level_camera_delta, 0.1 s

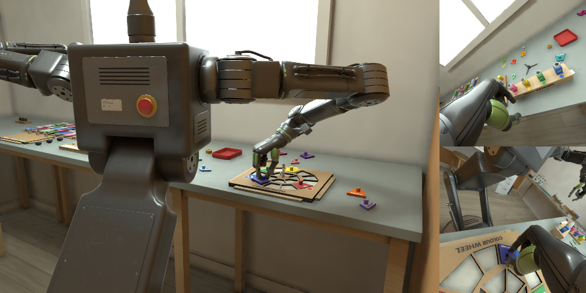R 138 337 1007, -11 99 -7, -98 -12 -15, 2, tips 15 33 124, 16 56 126, 7 44 67, -10 42 60, -21 40 54. L -414 153 1194, 0 100 0, -28 0 -96, 13, tips 15 -27 124, 15 -66 126, 6 -43 74, -10 -40 66, -21 -39 59. Base. Camera 372, 0 23 97, 100 0 0

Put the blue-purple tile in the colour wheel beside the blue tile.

R498502499503500493498t501504499i501496499m500500500r500500500l500500499 L500500500500500500501t500500500i500500500m500500500r500500500l501500500 B500500500
